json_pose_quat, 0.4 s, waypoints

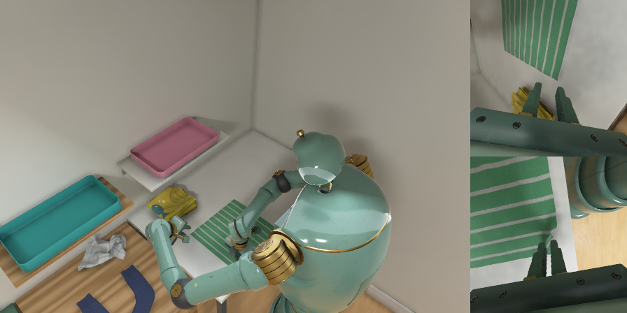R 294 113 821, -1 -1 -100, -100 -1 1, 9. L 539 177 855, 8 -66 -75, 6 75 -65, 26. Base. Camera -213 731 2106, 49 -56 -67, -75 -66 1
{"right": {"position": [0.294, 0.113, 0.821], "rotation": [0.004, 0.709, -0.705, -0.001], "gripper": 0.009}, "left": {"position": [0.539, 0.177, 0.855], "rotation": [0.050, 0.015, 0.935, -0.350], "gripper": 0.026}, "base": [0.000, 0.000, 0.000]}

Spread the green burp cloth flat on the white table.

{"right": {"position": [0.295, 0.112, 0.809], "rotation": [0.003, 0.709, -0.705, 0.000]}, "left": {"rotation": [0.050, 0.016, 0.935, -0.351]}}
